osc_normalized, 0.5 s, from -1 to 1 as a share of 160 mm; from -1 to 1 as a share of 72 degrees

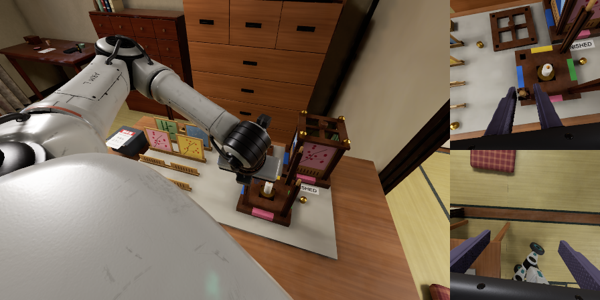R 400 -570 501, 0 0 -100, -91 -41 0, 128. L 406 250 183, 39 21 -90, 47 -88 0, 32. Base. Head 46 45. Camera 126 59 624, 49 52 -70, 73 -69 0

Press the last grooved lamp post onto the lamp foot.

[0.000, 0.000, 0.000, 0.000, 0.000, 0.000, -1.00, 0.002, -0.002, 0.302, 0.000, 0.000, 0.000, 0.50, 0.000, 0.000, 0.000, 0.000, 0.000]
